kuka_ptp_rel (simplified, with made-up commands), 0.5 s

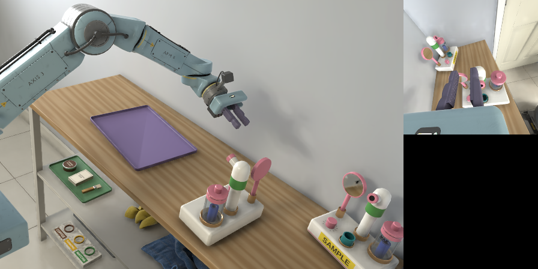R joints 5 48 -12 72 -93 83 -89, 653 -307 308, -10 -94 -33, -99 10 0, 22. Torso joints 542. Base. Camera -111 -779 818, 67 51 -53, 68 -72 17

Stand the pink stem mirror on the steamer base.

PTP_REL {A1 -0.11, A2 -0.38, A3 -0.04, A4 0.69, A5 -0.08, A6 -0.10, A7 0.35}
